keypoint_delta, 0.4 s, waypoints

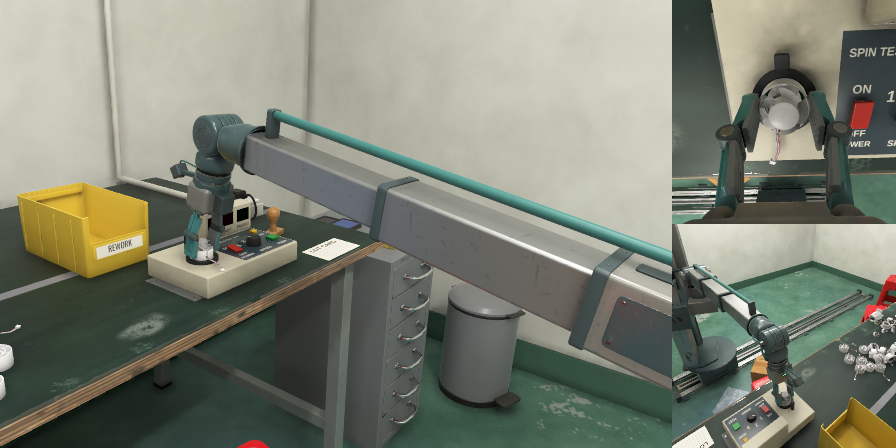R -237 399 1037, -18 97 13, 57 0 82, 42. Base. Camera 473, 1 31 95, 100 -5 0

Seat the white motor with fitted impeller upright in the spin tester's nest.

R501502500492500490506500510 B500500500
